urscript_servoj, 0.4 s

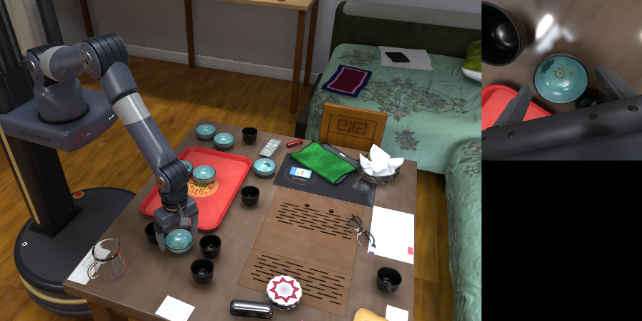R joints 20 75 59 0 46 7, 586 -198 45, -1 0 -100, -45 -89 1, 98. Torso joints 460. Base. Camera 1055 -883 930, -30 74 -60, 92 38 1
servoj([0.3574, 1.3041, 1.0378, -0.0087, 0.8083, 0.1187])
rq_move(28)
set_torso([0.460])
set_base([0.000, 0.000, 0.0000])

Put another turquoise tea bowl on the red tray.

servoj([0.3580, 1.3317, 1.0303, -0.0069, 0.7815, 0.1167])
rq_move(79)
set_base([0.000, 0.000, 0.0001])
